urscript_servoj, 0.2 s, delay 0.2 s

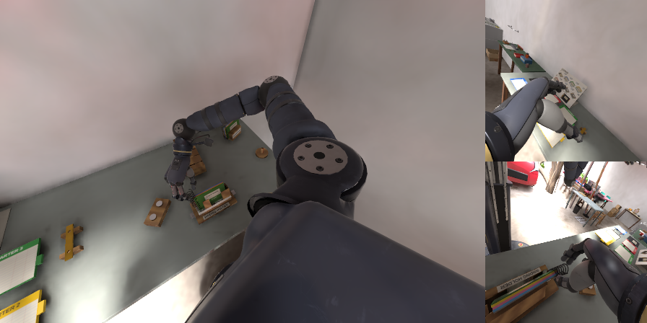R joints 77 58 -100 99 131 -63 -76, 402 -192 962, -23 10 -97, -20 97 15, 32, tips 15 24 124, 24 70 126, 6 70 125, -10 40 66, -21 39 59. L joints 2 38 69 141 79 -92 66, 360 399 1289, 66 -62 -43, -73 -66 -17, 96, tips 15 12 123, 21 -106 124, 4 -106 125, -13 -107 122, -28 -104 102. Torso joints 785. Base. Head -57 52. Camera 91 -64 1490, 34 -52 -78, -84 -54 0
servoj([1.3497, 1.0092, -1.7526, 1.7197, 2.2796, -1.1053, -1.3346]) # right
rq_move(171) # right
set_thumb([0.015, 0.024, 0.124]) # right
set_index([0.024, 0.070, 0.126]) # right
set_middle([0.006, 0.070, 0.125]) # right
set_ring([-0.010, 0.040, 0.066]) # right
set_little([-0.021, 0.039, 0.059]) # right
servoj([0.0352, 0.6653, 1.1973, 2.4562, 1.3801, -1.6125, 1.1459]) # left
rq_move(0) # left
set_thumb([0.015, 0.012, 0.123]) # left
set_index([0.021, -0.106, 0.124]) # left
set_middle([0.004, -0.106, 0.125]) # left
set_ring([-0.013, -0.107, 0.122]) # left
set_little([-0.028, -0.104, 0.102]) # left
set_torso([0.785])
set_base([0.000, 0.000, 0.0000])
set_head([-0.9977, 0.9023])

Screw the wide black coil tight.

servoj([1.3105, 0.7693, -1.6776, 1.4842, 2.2543, -1.6048, -1.9459]) # right
servoj([0.0359, 0.6672, 1.1990, 2.4568, 1.3822, -1.6137, 1.1482]) # left
set_base([0.000, 0.000, 0.0001])
set_head([-0.9958, 0.9014])
